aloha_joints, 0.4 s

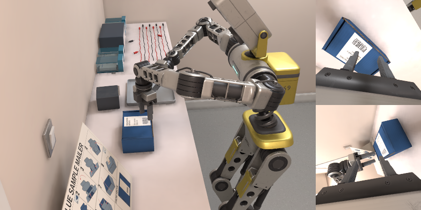R joints 102 74 -118 125 -5 4 -3, 452 -136 1060, 55 80 -26, -14 -21 -97, 60. L joints 108 11 -109 77 -69 79 -89, 486 18 1007, 0 0 -100, -50 86 0, 54. Torso joints 426. Base. Camera 485 1296 1823, -3 -85 -52, -100 6 -4
[1.878, 0.186, -1.906, 1.342, -1.206, 1.384, -1.546, 0.49, 1.784, 1.299, -2.057, 2.184, -0.085, 0.077, -0.053, 0.54, 0.426, 0.000, 0.000, 0.000]

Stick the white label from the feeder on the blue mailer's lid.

[1.960, 0.374, -1.916, 1.491, -1.188, 1.417, -1.592, 0.64, 2.195, 1.305, -2.386, 2.148, -0.320, 0.190, 0.285, 0.54, 0.426, 0.000, 0.000, 0.000]
